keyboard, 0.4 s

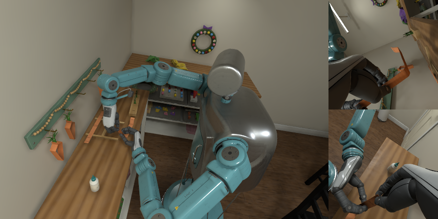R -136 616 604, 20 91 35, -18 39 -90, 0, tips 15 40 124, 21 52 125, 4 52 125. L -118 687 633, -89 15 43, -33 44 -84, 0, tips 16 -43 122, 20 -52 123, 5 -53 123. Base. Camera 825, 9 62 78, 99 -14 0

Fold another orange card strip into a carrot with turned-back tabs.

R> d2 r3 w9 k6 j2
